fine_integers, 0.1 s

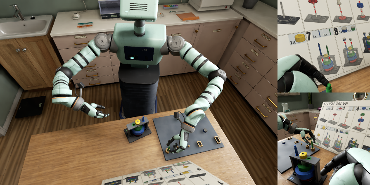R 557 -141 161, -45 59 -67, 80 60 0, 21, tips 13 16 105, 13 63 105, 5 36 62. L 680 182 63, 14 -66 -74, -98 -21 0, 11, tips 13 -23 105, 13 -56 105, 5 -37 62. Base. Camera 939 42 772, -64 -3 -77, -6 100 1
55677,-14073,16070,-10490,-21065,-4582,2080,1266,1635,10475,1267,6302,10531,538,3649,6233,68002,18210,6340,20038,-16150,7733,1096,1272,-2276,10456,1281,-5574,10538,538,-3689,6227,0,0,0

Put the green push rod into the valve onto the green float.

55672,-14073,16078,-10508,-21074,-4588,2107,1251,1639,10476,1268,6342,10482,538,3677,6160,68043,18226,6225,20051,-16141,7734,1044,1272,-2430,10456,1277,-5424,10539,535,-3695,6244,-1,3,-1
